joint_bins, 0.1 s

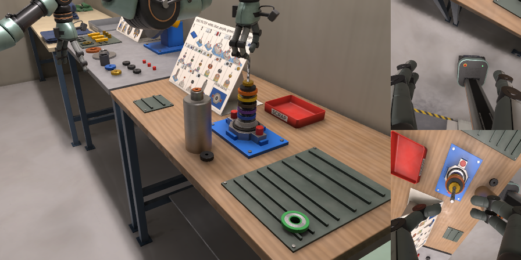R joints 50 12 55 9 -104 166, 652 -338 263, 4 2 -100, -99 -13 -4, 44, tips 0 -31 130, 12 30 131, -12 30 131. L joints 10 5 105 5 -115 91, 458 259 180, 0 0 -100, 0 -100 0, 126, tips 0 75 145, 12 -74 147, -12 -74 147. Torso joints 928. Base. Camera -168 -852 550, 66 58 -48, 64 -76 -3

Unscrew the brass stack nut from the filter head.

132 127 120 126 130 129 90 128 128 128 128 128 128 128 128 128 128 128 128 128 128 128 255 128 128 128 128 128 128 128 128 128 128 128 128 128
